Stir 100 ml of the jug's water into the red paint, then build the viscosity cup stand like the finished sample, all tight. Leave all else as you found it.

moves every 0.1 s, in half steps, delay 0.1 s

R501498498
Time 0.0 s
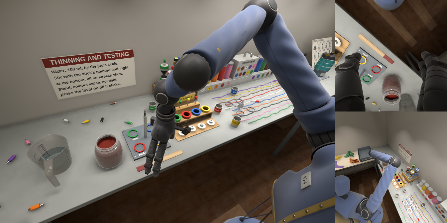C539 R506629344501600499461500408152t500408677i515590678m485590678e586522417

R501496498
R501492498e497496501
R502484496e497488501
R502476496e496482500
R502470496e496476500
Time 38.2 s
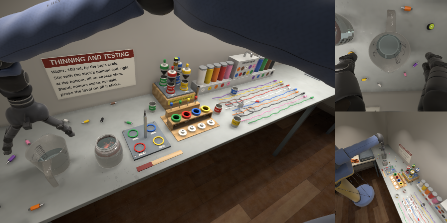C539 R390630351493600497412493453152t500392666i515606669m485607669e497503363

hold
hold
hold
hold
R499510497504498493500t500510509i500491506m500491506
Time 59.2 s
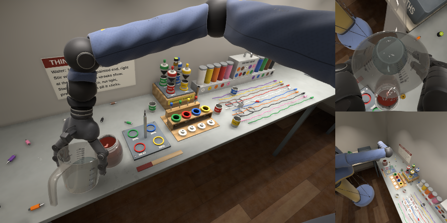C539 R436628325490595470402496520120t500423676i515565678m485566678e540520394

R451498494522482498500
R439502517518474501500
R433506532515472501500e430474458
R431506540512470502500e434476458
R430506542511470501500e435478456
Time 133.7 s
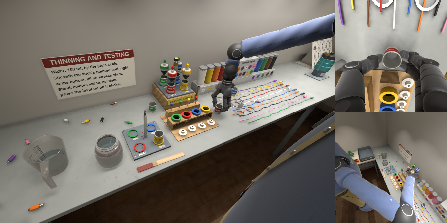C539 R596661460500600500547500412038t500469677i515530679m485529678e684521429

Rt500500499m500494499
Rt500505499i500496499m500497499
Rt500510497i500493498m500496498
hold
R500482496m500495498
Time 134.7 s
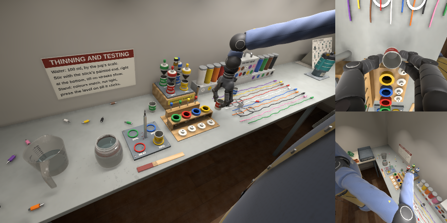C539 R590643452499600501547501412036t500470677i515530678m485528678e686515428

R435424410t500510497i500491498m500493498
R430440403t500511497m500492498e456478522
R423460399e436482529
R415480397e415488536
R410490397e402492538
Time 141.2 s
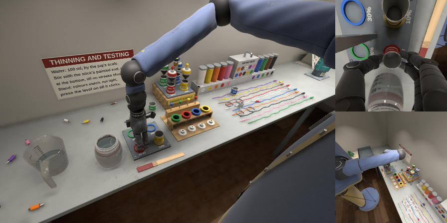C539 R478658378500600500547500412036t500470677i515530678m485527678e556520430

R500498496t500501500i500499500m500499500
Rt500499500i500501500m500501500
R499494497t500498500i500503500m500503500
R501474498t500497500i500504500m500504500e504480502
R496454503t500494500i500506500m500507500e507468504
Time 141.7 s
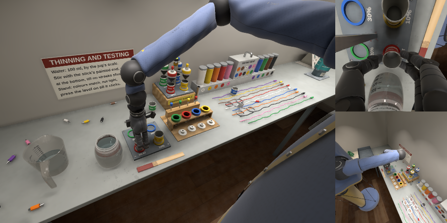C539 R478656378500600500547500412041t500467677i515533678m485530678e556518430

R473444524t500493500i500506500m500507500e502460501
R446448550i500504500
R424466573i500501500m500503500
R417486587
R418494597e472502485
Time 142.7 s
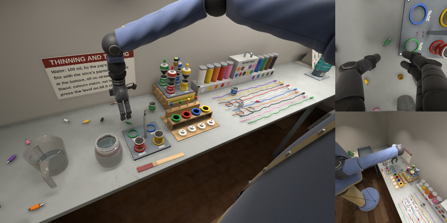C539 R453645423501600499547499412054t500461677i515538678m485537678e550510427

R577498598
R593494584
R604494572e588492539
R609494563e588490534
R605498554e589490530
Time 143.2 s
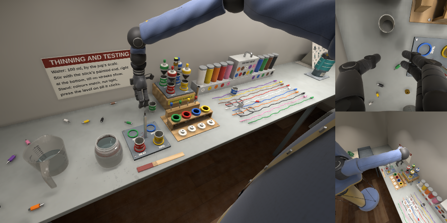C539 R478645446500600500547500412054t500461677i515538678m485537678e573507437

R594508544
R556516528
R517524507
R497520496
R496510495
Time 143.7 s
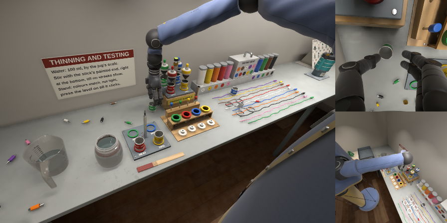C539 R490650452500600500547500412054t500461677i515538678m485537678e584509441

hold
hold
hold
hold
R495508509
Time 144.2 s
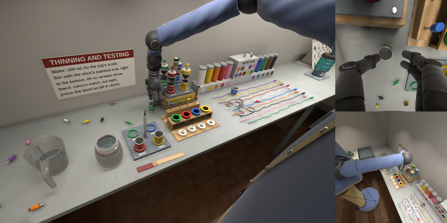C539 R491650452500600500547500412054t500461677i515538678m485537678e584509441

R492520519
R493534521
R495542513
R497536505
R498520499
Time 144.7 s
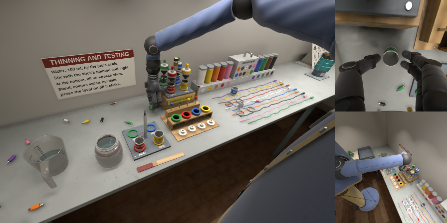C539 R489659457500600500547500412054t500461677i515538678m485537678e580515440

R500510496
R500506496
hold
hold
hold
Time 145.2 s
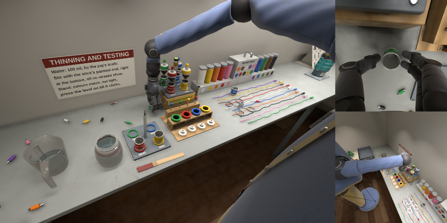C539 R489661457500600500547500412054t500461677i515538678m485537678e580517440

hold
hold
R501496498
hold
hold
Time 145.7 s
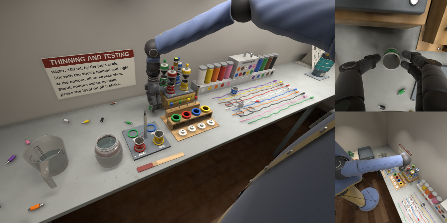C539 R489661457500600500547500412054t500461677i515538678m485537678e580517440

hold
Rt500506500i500494500m500495500
hold
Rt500506500i500494500m500495500
Rt500506500i500494500m500495500
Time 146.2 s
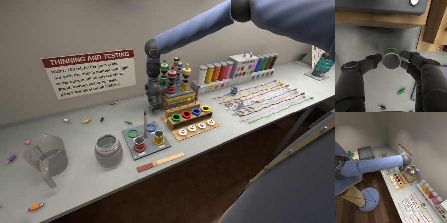C539 R489661457500600500547500412044t500466677i515532678m485533678e580517440

Rt500506500i500494500m500495500
Rt500506500i500494500m500495500
Rt500503499i500498499m500498500
Rt500507497i500496498m500496498
Rt500510496i500493497m500493497
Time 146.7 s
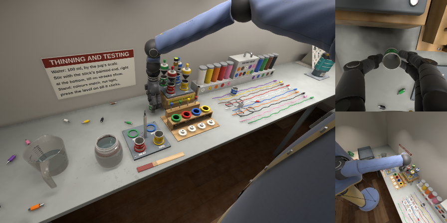C539 R489661457500600500547500412038t500469677i515529678m485531678e580517440

Rt500511497i500492498m500492498
R493488496
R481474492
R452468488e452490483
R414474483
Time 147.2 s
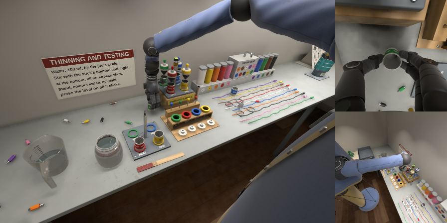C539 R485657456500600500547500412037t500470677i515529678m485531678e577515439

R384482474
R378488466
R382480457
R394478443
R419476422e427500458
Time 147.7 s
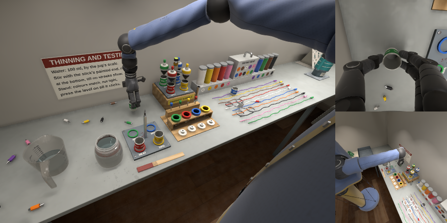C539 R454653447500600500547500412037t500470677i515529678m485531678e550517427

R453474397
R494474385
R529474386
R555484389e533484518
R567486393
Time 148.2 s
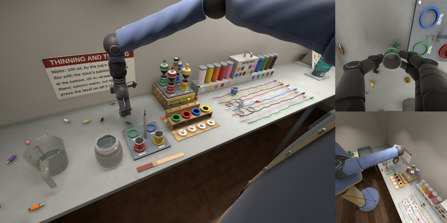C539 R454648419499600501547501412037t500470677i515529678m485531678e551512427

R567494405
R561506417
R546522441
R521528470
R505524491
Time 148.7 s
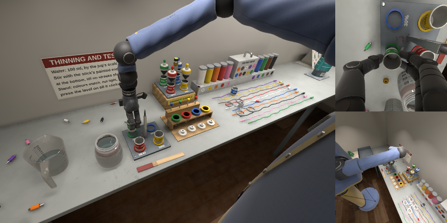C539 R467651401500600501547501412037t500470677i515529678m485531678e557514431

R498514499
R501506498498498499500
hold
hold
hold
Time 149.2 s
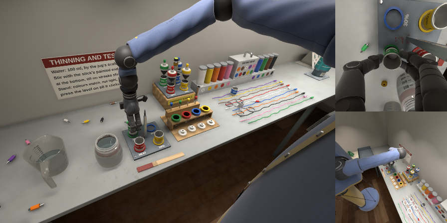C539 R467653401500600500547500412037t500470677i515529678m485531678e557515431

hold
hold
R499498497
hold
R499498497
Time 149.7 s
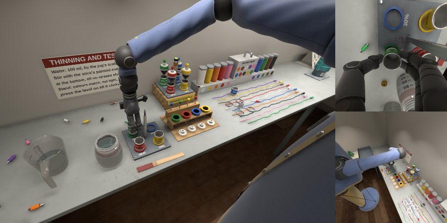C539 R467653401500600500547500412037t500470677i515529678m485531678e557515431

hold
hold
R499498497
hold
hold
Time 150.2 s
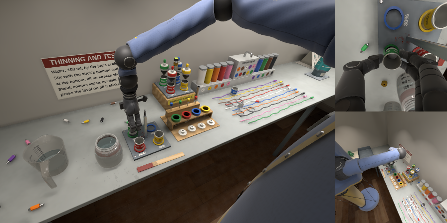C539 R467653401500600500547500412037t500470677i515529678m485531678e557515431

hold
R497498496507502488500
R494498494514502478500
R489504492514500478500
R490512493509500482500
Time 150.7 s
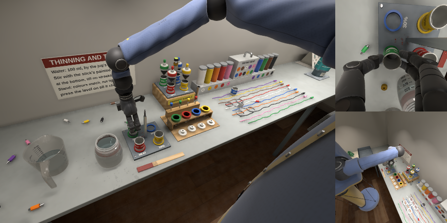C539 R466654401511599506547500412037t500470677i515529678m485531678e545515424

R496512495
R501510498
R502506501
R497506496
R492502493
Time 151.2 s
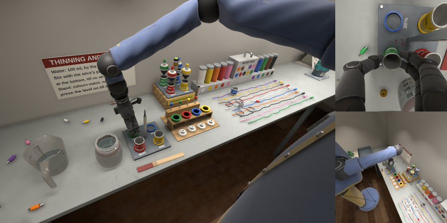C539 R466657401515599507547499412037t500470677i515529678m485531678e541517422

R491500491502500501500
R497500496498500508500
R508500502491500516500
R515504506489500521500
R515504506489500521500
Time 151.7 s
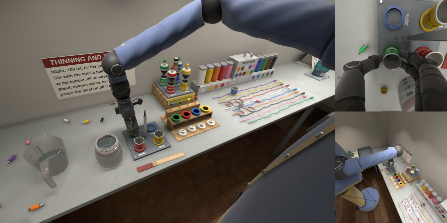C539 R466658401506600504547500412037t500470677i515529678m485531678e550518427

R508502502492500514500
hold
hold
hold
hold
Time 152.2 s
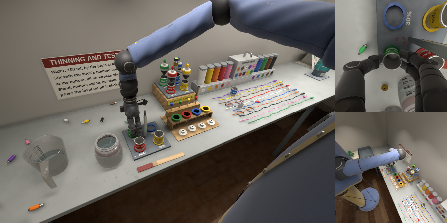C539 R467658401500600500547500412037t500470677i515529678m485531678e556519430

hold
hold
hold
Rt500507498i500493498m500493498
R500498496t500503499i500497499m500497499
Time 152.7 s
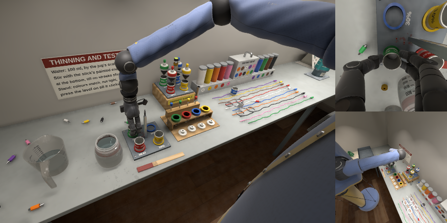C539 R467658402500600500547500411037t500470677i515529678m485530678e556519431

Rt500499500i500501500m500501500
R501494498t500498500i500502500m500502500
R501474498t500497500i500504500m500504500
R499448497t500496500i500505500m500504500e505464503
R499414497t500493500i500507500m500506500e512444504
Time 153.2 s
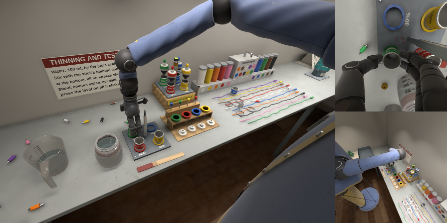C539 R467653401500600500547500411045t500466677i515533678m485534678e557516431

R500388500t500495500m500504500e517428502
R506380506m500502500
R509378516499498497500
R513378530
R519380540500498500500e543426505
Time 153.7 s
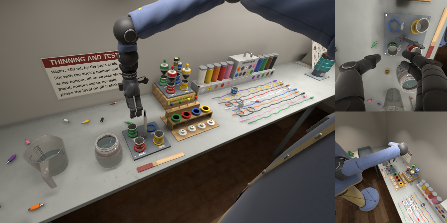C539 R469623405500600500547500412054t500461677i515538678m485538678e565496432

R525382550500496500500
R529388559
R535404569499496497500
R541420579501494498500e554448502
R549466590501494498500e549448497
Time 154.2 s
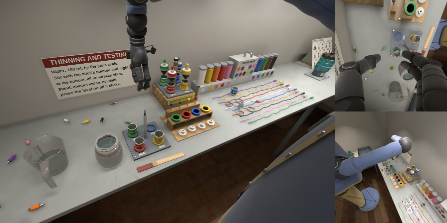C539 R477596423500600500551500414054t500461677i515538678m485538678e581479434

R557510597501494498500e547476505
R564528600501494498500e553506515
R568522601500494500500e560516519
R576498595500494500500e565504515
R580470591502494501500
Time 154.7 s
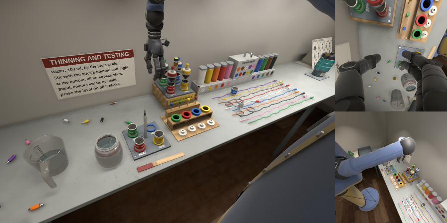C539 R495600450500600499556499417054t500461677i515538678m485538678e597476436

R584454584503492499500
R588452577503492499500
R591450572501494498500e570478497
R593446568501494498500e567476493
R589434559501494498500e567474490
